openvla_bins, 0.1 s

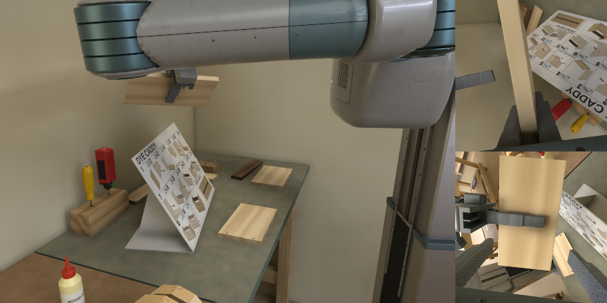R -144 -240 1011, 29 87 -40, -30 48 82, 128. L -164 -159 969, -36 45 82, 20 89 -40, 15. Base. Camera 538, 0 -95 -30

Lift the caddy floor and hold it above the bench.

128 128 128 128 128 128 255 134 141 120 125 124 147 0 128 128 128
